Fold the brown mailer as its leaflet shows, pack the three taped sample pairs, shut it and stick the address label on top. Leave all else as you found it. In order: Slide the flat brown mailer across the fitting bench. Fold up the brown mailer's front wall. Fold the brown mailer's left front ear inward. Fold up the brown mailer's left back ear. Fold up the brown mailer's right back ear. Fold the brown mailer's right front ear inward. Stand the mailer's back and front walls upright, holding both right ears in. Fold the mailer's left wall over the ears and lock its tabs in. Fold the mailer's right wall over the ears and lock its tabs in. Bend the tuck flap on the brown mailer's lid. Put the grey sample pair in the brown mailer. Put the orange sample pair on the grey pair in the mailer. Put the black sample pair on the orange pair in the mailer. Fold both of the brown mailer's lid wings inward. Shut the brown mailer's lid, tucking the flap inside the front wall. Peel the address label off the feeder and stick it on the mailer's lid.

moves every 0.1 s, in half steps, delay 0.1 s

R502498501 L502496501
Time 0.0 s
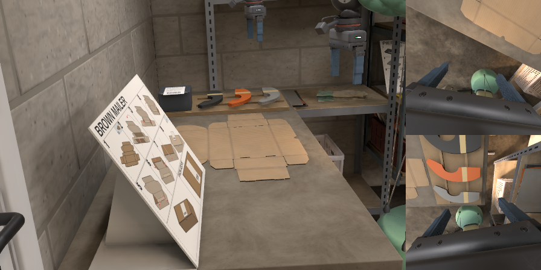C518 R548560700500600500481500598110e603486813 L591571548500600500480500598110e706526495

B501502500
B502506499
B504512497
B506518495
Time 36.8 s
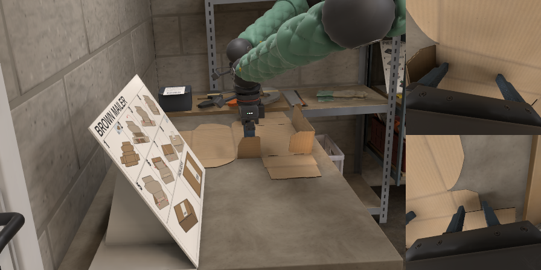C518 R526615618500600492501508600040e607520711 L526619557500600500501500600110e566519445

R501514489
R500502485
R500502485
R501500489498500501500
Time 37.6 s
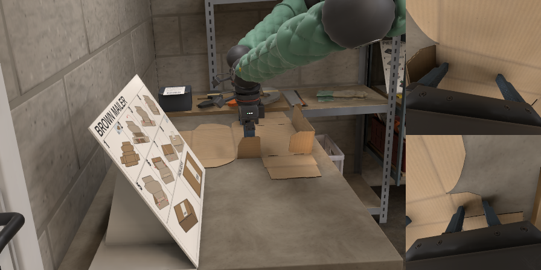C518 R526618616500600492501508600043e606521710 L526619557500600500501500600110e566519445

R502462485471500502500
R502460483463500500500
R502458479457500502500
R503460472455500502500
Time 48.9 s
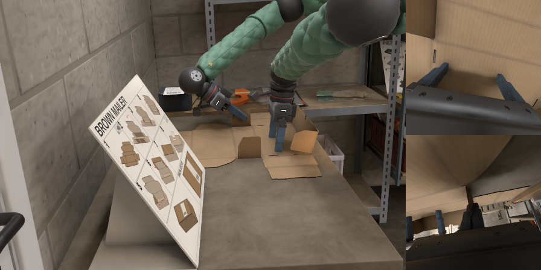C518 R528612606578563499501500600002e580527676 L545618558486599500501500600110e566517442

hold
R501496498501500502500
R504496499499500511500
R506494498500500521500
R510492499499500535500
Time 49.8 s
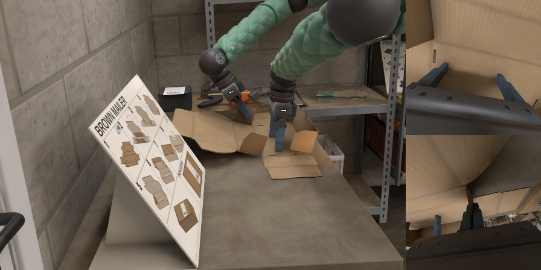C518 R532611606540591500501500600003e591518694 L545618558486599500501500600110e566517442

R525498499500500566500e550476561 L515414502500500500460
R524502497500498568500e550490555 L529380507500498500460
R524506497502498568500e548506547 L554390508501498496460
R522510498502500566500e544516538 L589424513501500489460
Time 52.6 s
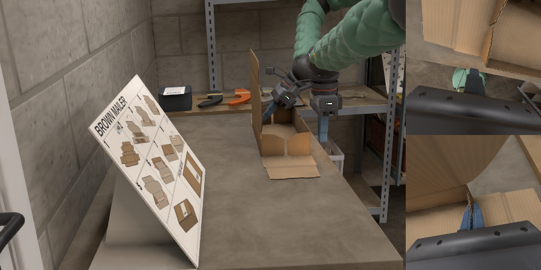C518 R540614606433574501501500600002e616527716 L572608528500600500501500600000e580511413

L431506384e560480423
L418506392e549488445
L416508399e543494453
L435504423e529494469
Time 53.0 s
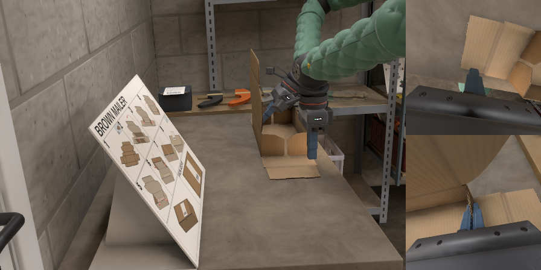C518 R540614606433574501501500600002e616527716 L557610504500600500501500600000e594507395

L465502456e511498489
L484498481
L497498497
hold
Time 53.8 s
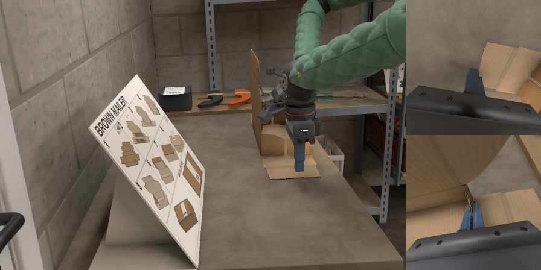C518 R540614606433574501501500600002e616527716 L549615495500600500502500600000e598508391

L499532502
L501516510e484508517
L502506516
L502502516
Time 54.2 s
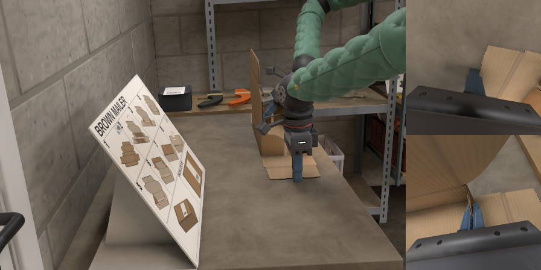C518 R540614606433574501501500600002e616527716 L548619496500600500502500600000e597510393

hold
L500496508
L500490508
L501480510506500500500
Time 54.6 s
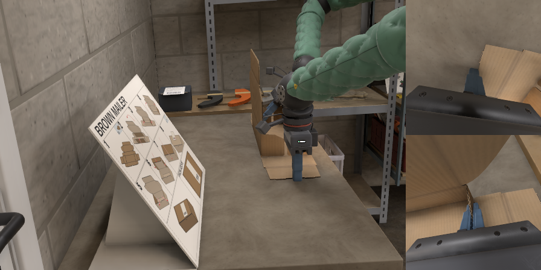C518 R540614606433574501501500600002e616528716 L548619497500600499502501600000e596510394

L501472512511500501500
L502466516519500501500
L501464520525500499500
L502462529531500500500
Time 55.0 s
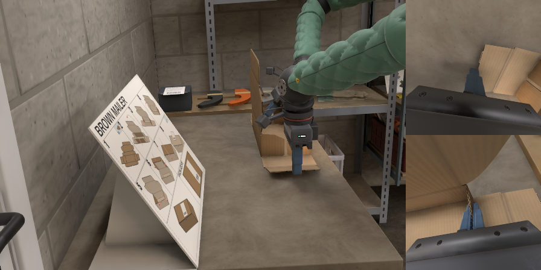C518 R540614606433574501501500600002e616527716 L548613498500600509502491600000e600509389

L502460537533500499500
L503464547533500499500e515510487
L501470549533500499500e509508493
L500474523529500500500e524512481
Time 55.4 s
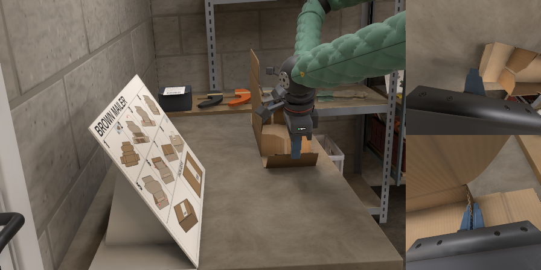C518 R540614606433574501501500600002e616528716 L549605506501595531502469595000e605509385

L501482487527500501500e546518464
L501506458527500501500e560526456
L501534444529500500500e562536460
L501558452527500499500e545544475
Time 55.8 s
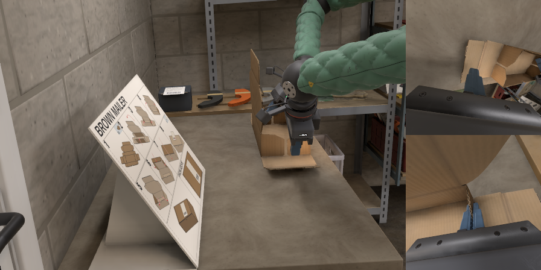C518 R540614606433574501501500600002e616527716 L548607500501587549502451587000e617514377

L500562471521500500500e526542489
L501540489513498501500
hold
L502498501
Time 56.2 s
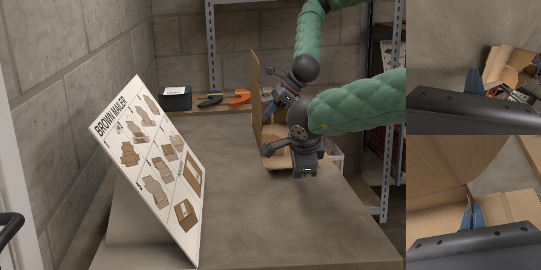C518 R540614606433574501501500600002e616527716 L548616495501582558501442582000e621519375

hold
L503498503
L504506515
L506510528
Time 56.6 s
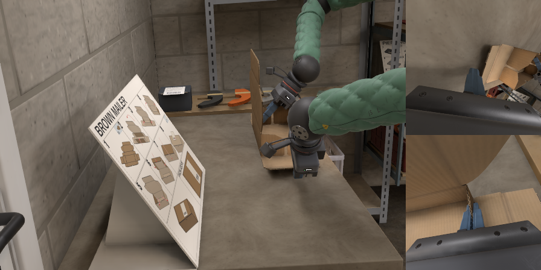C518 R540614606433574501501500600002e616527716 L549616496501582558501442582000e621520375

L504500538504500499500
L504478543508500500500
L504454551511500501500
L503436557513500501512e479496514
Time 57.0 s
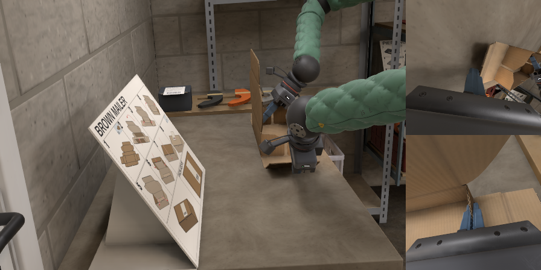C518 R540614606433574501501500600002e616527716 L549613505501579561501439579000e618521377

L502440551516500500500e484498511
L502450545518500499530
L502466545518500499500
L502474553519500501507
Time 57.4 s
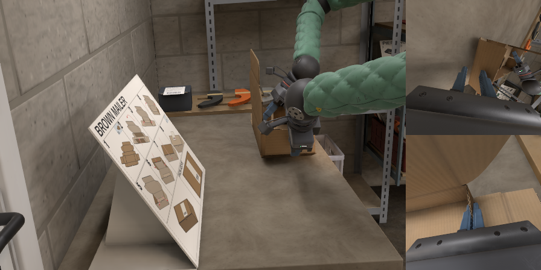C518 R540614606433574501501500600002e616527716 L549602515502571570501430571030e616522378

L502486560516500500500
L501494564510500499503e463524533
L502498568502500499500e449508541
L502502568494500502508e439492548
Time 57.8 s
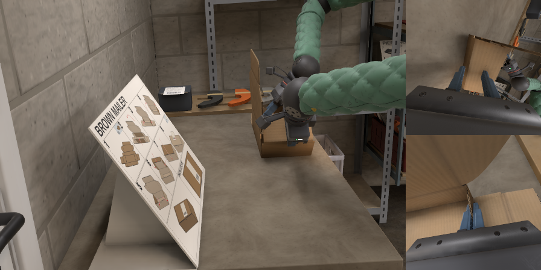C518 R540614606433574501501500600002e616527716 L549600528502565576501424565039e610525384

L503512562484500500500e430480555
L504520551473500501494
L504520528463500500500
L503516510454500500488
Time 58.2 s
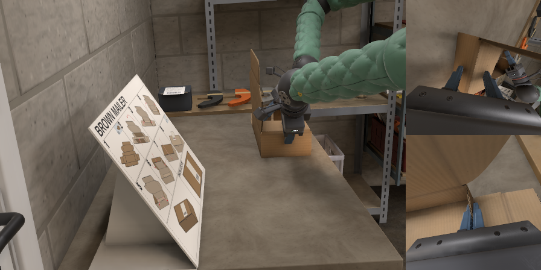C518 R540614606433574501501500600002e616528716 L550604539501577563501437577042e596518395

L502514499452500501500
L502514499452500501490e432450577
L503516497452500501490
L502512499453502503490
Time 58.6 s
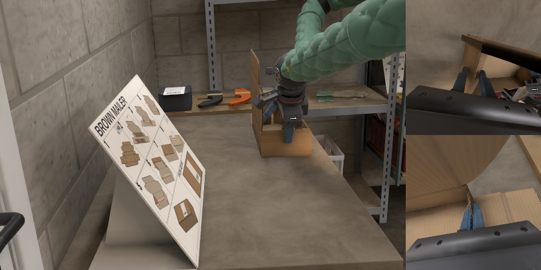C518 R540614606433574501501500600002e616527716 L550607538501594533501467594027e583506408

L501514496458500512490
L499514498463498523511
L487520497471496539500
Re492504494 L473524499479496551514e471504554
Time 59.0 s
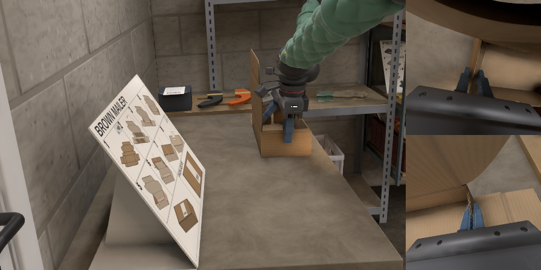C518 R540614606433574501501500600002e616527716 L548608537485599505502495600029e574500422

L469526502490498555500e481520536
R502516499 L476516503498500552500e490534524
L481514499501500548500e495538512
L483510498501500539495
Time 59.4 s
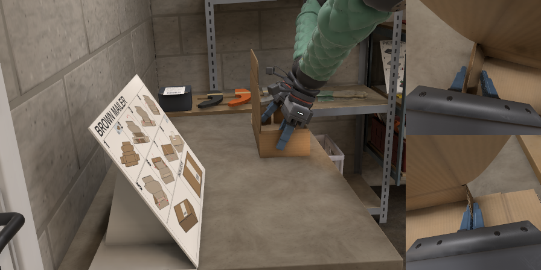C518 R540614606433574500501500600002e616527716 L543613538450586501502500600034e572504427

L491506496500500523500
L498504492498500509484
L501502487499498502500
L502502491498498501490
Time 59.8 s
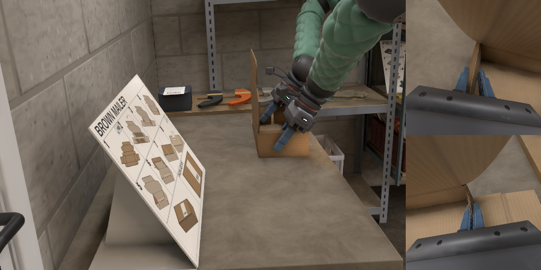C518 R540614606433575501501500600002e616527716 L541613537441581502503500600022e572507426

L501502489498498501490
L501504489498498501491
L502504491498498501492
L500506494498498501493
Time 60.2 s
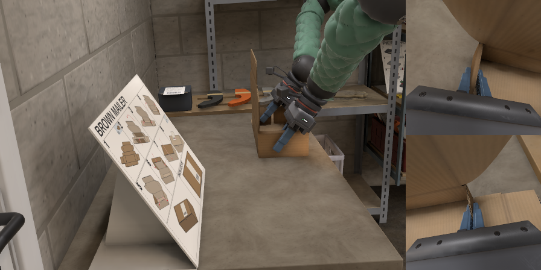C518 R540614606433575500501500600002e616527716 L541614536441581502503499600013e573507425

L501504496498498501494
L501504496498498501494
L501504496498498501495
L501504498498498501495
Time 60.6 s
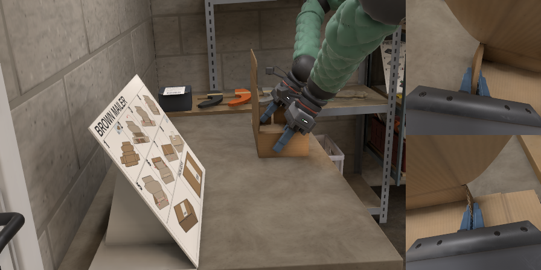C518 R540614606434575500501500600002e616527716 L541614536441581503503499600010e573507425

L501504498498496501495
L501504498498496501495
hold
hold
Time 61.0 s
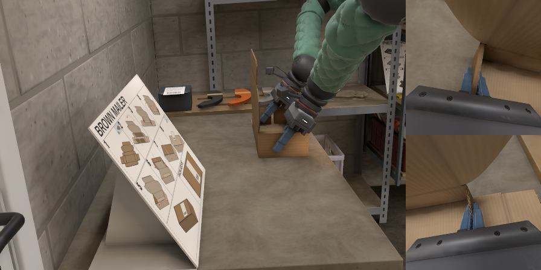C518 R540614606434575500501500600002e616527716 L541614536441581502503500600009e573507425

L501512498
L501520498
L501528498e495522512
L501536498e494524514
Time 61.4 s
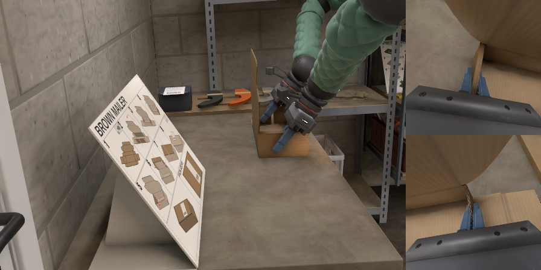C518 R540614606434575500501500600002e615527716 L541614535441581502503500600009e573508425

L501542498e495528512
L501544498499496498513
L501544498
L499540498
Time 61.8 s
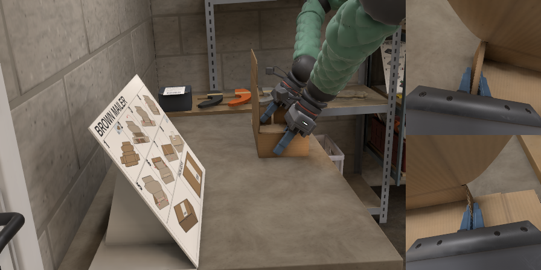C518 R540614606433575500501500600002e615527716 L542616536443582502503499600023e573508425

L497536497
hold
L495520495
L495506495
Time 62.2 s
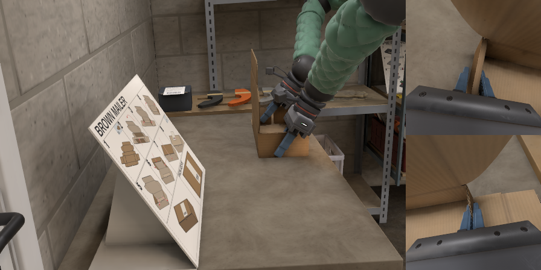C518 R540615606433575500501500600002e615527716 L542617536446584503503499600023e573508425

L495514497e495524514
L495526497e494526516
L497534497
L497538497
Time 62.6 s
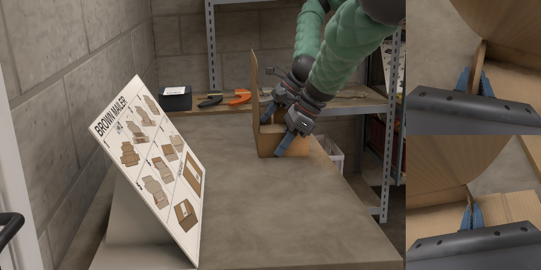C518 R540615606433575500501500600002e615527716 L542616536445583503503499600023e573508425

hold
hold
L495522495
L495508495
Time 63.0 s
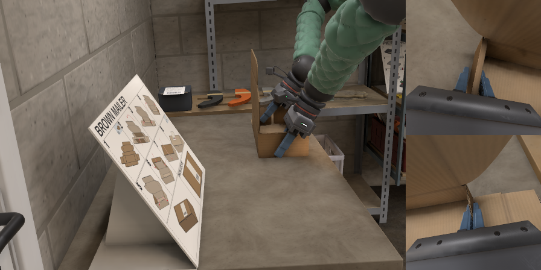C518 R540615606433575500501500600002e615527716 L542617536446584503503499600023e573508425

L495502495
L495500497
L495500497
hold
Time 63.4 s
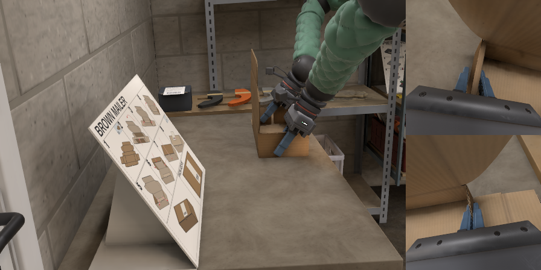C518 R540615606433575500501500600002e616527716 L542616536444583502503499600023e573508425

hold
hold
R502508499 L499500498499498502494e496502507
R502502499499500498524 L500496500499500502478e494496510
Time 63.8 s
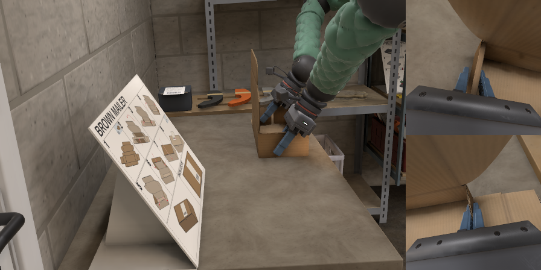C518 R540615606433575500500500600002e616527716 L541615536442581502502500600023e573509425

R502496499 L500496500e496500507
R504484499
R513442496
R525406501501500496474 L505498495
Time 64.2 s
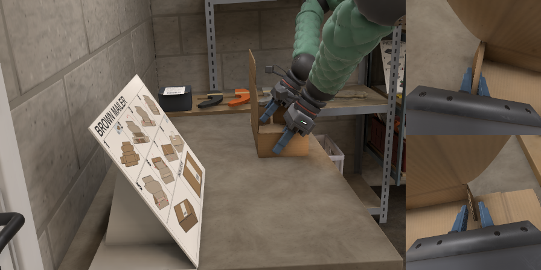C518 R541610606434575500500500600026e617525717 L541615536442581502503500600009e573508426

R528422519502500477500 L505498480
R523468539500502454500e509440516 L502498464
R519490547499502444500e503442510 L500500456
R521496552500502440500 L499500459
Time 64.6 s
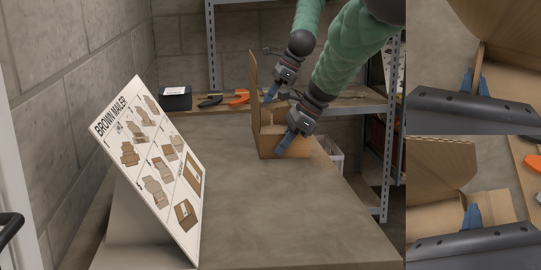C518 R546600611451587500501500600000e620516721 L541615531441581501502500600009e574507422

R523504560500500440500 L502500468
R523514568499502442500 L502500479
R519534576498502457500
R514552579500500469500 L501502498
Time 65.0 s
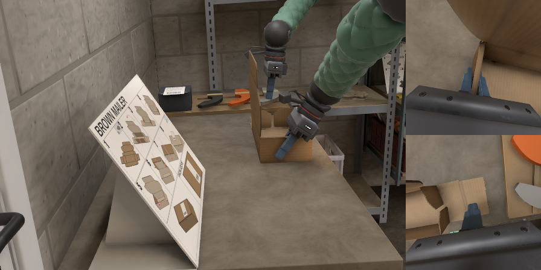C518 R550603627492600500502501600000e624508725 L541615526441581501502500600009e578507416

R509550562502500483500 L502502499
R503532534
R503512512
R502502501
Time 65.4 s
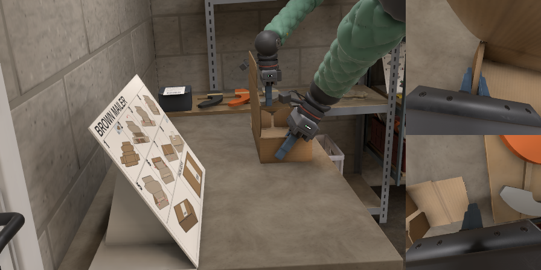C518 R551611636500600500502500600000e627510726 L541615526442581501502500600009e578507416

hold
hold
R498520501
R496540501500502500500e477514486
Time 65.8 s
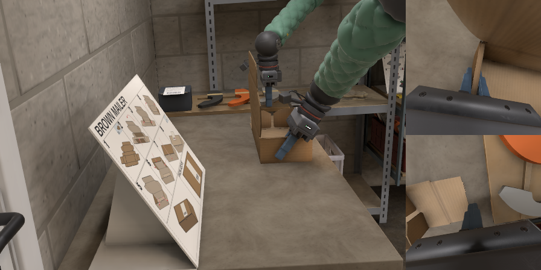C518 R551611636500600500502500600000e627510726 L541615526442581501502500600009e578507416

R498542499
R498528494
R501516487
R502504483
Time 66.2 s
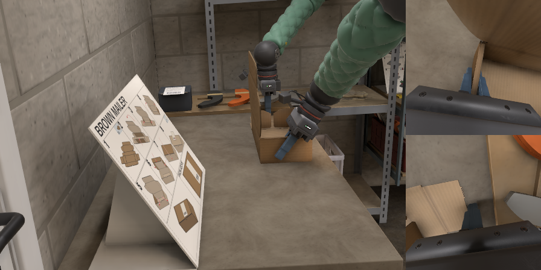C518 R550619636500600500503500600000e625513725 L541615526442581501502500600009e578507416

R502502483
hold
R503496489
R503490489
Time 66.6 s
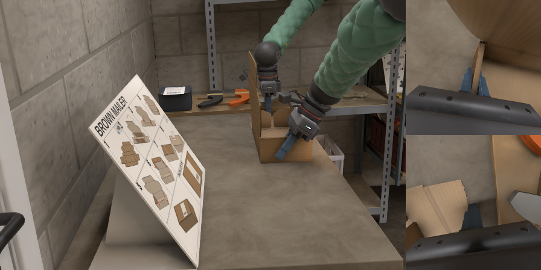C518 R550619634500600501503499600000e623513724 L541615526442581501502501600009e578507416

R501480489494500500500
R501472489490500501500
R502466485482500501500
R503464482477500500500
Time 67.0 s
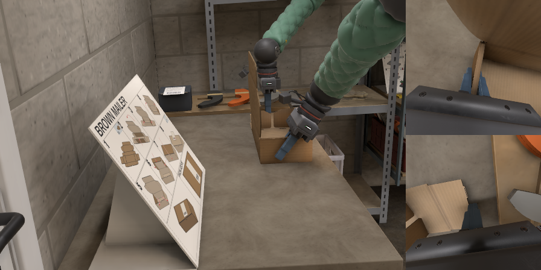C518 R550615633500600495503505600000e626512725 L541615525441581501502501600009e578507416

R503462474471500502500
R502460464467500501500
R502464454465500501500
R501466452467500501500
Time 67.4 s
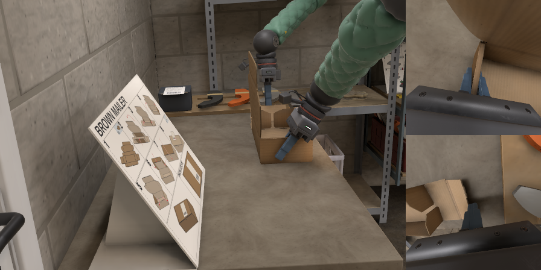C518 R550607628499597474503526596000e632512729 L541615525441581501502501600009e578507416

R502472477471500502500
R502476514473500501500
R504504543471500502500e543504519
R505534555471500502500
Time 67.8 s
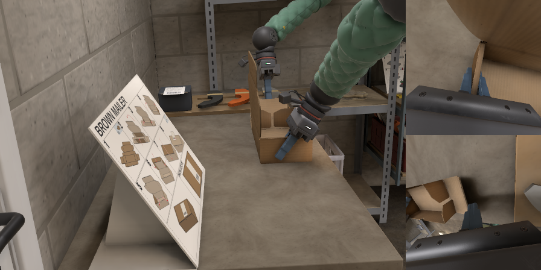C518 R550603627499591458503542591000e637512731 L541615526442581501502500600009e578507416

R502556545475500501500 L502502499
R503558524482500501500
R503538510488500501500
R502512501
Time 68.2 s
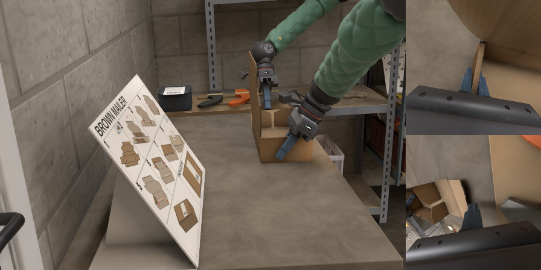C518 R551615636499582443502557582000e645517734 L541615526442581501502500600009e578507416

hold
hold
R502498499
hold
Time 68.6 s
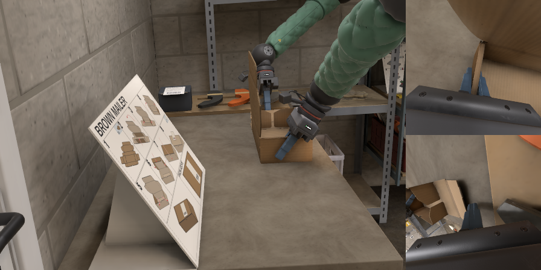C518 R550615636498582442502558582000e645517734 L541615526441581501502500600009e578507416

R501502489
R503508474
R502504462
R501488458496500499500
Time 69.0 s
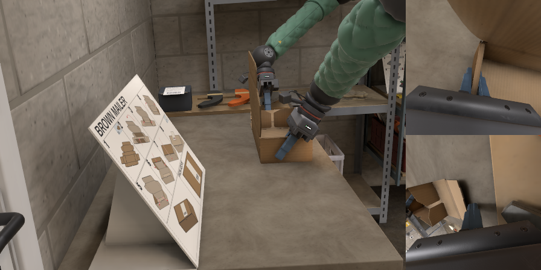C518 R551617632499582442502558582000e643518733 L541615526442581501502500600009e578507416

R499464452490500501500
R500442442488502501500
R500436442485502500512e481496493
R501444450484500500500e483500492
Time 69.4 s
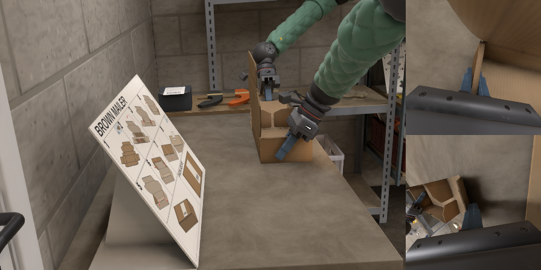C518 R550607621498577436503564577000e641518732 L541615526442581501502500600009e578507416

R502460454482500501530e485510492
R501470450480500501500e483516490
R500482442482500501506
R499490436485500500500
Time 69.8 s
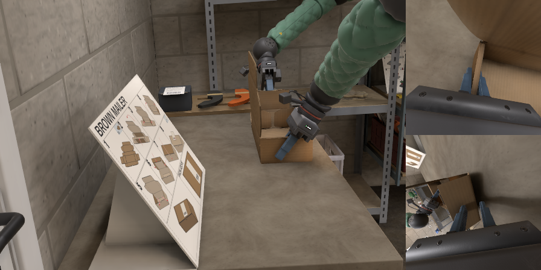C518 R550601612498568427502573568036e640518732 L541615526442581501502500600009e578507416

R500496432494500500503
R500498432502500501500
R501506435513500501507
R501518444522500498500e424488459
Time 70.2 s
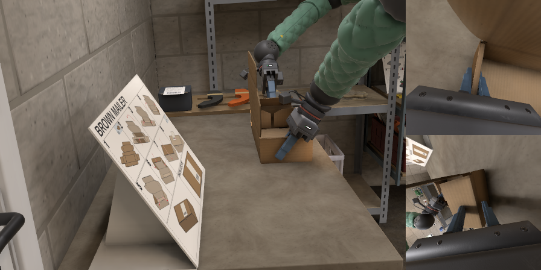C518 R549601597498567426502574567046e630521727 L541615526442581501502500600009e578507416

R501522458533498499495
R502520479541498499500
R502516493546500500489
R503514497549500499500
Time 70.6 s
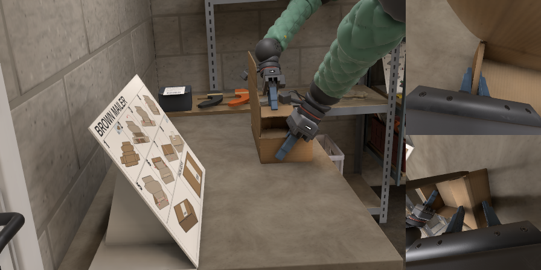C518 R549605592498585447502553585036e617514719 L541615525442581501502501600009e578507416

R503514497549500499490e422468445
R502514501547500497490e423468440
R502510499544500502490e430476441
R503512503541502514490
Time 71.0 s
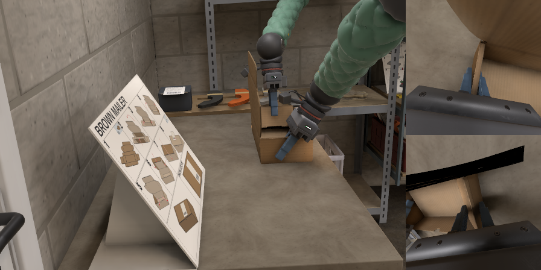C518 R549607593499597476503524597021e606508712 L541615525442581501502501600009e578507416

R496514501535504530511
R482520501527504546500
R470524498517502553512
R472520497508502552500 L501500502501500502500
